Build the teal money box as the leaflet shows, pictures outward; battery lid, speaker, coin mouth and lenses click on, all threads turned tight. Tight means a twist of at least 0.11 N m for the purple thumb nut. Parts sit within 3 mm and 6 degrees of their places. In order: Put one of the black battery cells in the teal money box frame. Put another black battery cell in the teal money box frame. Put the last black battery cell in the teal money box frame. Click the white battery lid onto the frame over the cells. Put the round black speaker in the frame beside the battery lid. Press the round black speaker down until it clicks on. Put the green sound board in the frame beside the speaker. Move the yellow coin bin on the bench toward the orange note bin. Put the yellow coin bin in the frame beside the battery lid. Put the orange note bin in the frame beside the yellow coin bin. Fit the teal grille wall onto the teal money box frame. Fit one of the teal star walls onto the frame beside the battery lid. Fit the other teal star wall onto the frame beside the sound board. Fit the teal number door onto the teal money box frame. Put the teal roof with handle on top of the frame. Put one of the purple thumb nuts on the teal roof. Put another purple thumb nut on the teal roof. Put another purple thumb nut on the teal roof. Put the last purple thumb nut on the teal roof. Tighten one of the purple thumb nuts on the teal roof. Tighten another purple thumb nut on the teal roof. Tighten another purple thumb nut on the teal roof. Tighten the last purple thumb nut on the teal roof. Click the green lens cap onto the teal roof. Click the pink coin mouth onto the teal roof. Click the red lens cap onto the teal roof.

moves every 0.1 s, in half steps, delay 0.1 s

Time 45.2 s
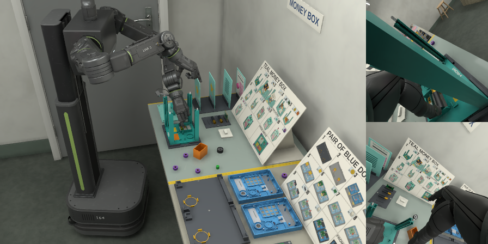C536 R501698605500600500600500494060t513489603i513588604m505537566r491533557l482533553e422657555 L492760617517598495476509597035t513494605i512428605m505464562r492466555l482467550e468708716

Rt500502501i500497501m500500496r500501498l500500497 L497494502
Rt500504501i500495501 L497470502
Rt500504501i500495501 L500440503
Rt500505501i500496500 L499408506
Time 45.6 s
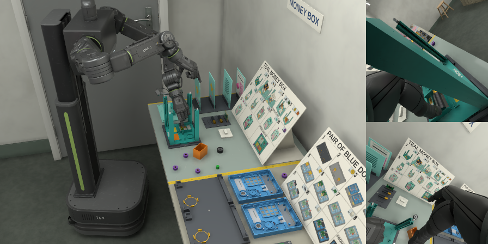C536 R501698605500600500600500494054t513492604i513581606m505537562r491534556l482533550e422657555 L491756617517598495476509597035t513494605i512428605m505464562r492466555l482467550e469706716

Ri500499499 L499386513500498500500
Ri500501498 L498374528500496503500
R497502502i500503498 L498376550500492503500e524436544
R493522507499494498500t500502500 L498392577501488504500e520444567
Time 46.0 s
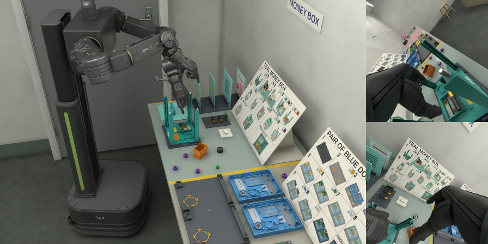C536 R501698605500600500600500494049t513496605i513579606m505537562r491534555l482533550e422657555 L492737621517598495473509596035t513494605i512428605m505464562r492466555l482467550e473697721

R490546514498486497500i500498499 L497412600502484503500e513454588
R487576519498476497500t500502499i500494500 L498436619502482506500e505468604
R482598523495470496500t500503499 L498456630502480506500e494480614
R480614524495466496500t500504500i500494500 L499472638502478506500e485486618
